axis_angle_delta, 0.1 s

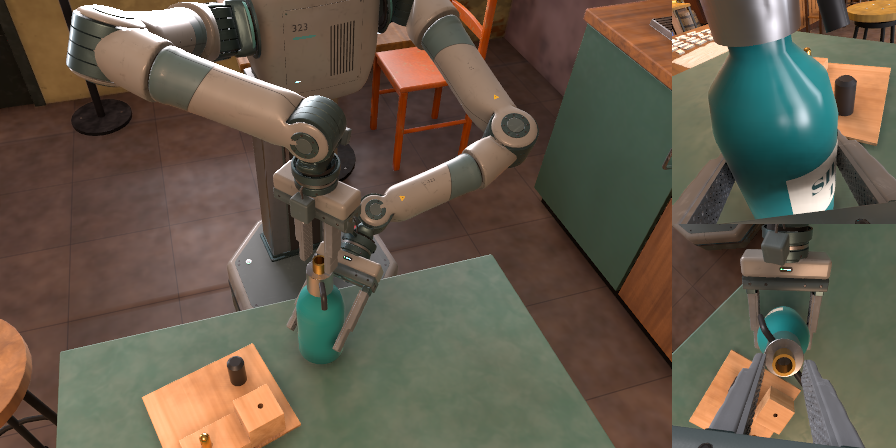R 655 -223 265, 0 1 -100, 84 54 1, 39. L 666 -236 68, 57 -70 -43, -78 -63 0, 87. Camera 1260 -450 998, -65 28 -71, 39 92 1

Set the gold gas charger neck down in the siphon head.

right position: 2.1 -4.2 1.5; rotation: 0.00 0.00 1.00 11.5
left position: 0.0 0.0 0.1; rotation: -0.57 -0.81 -0.12 0.1; gripper: 7.8
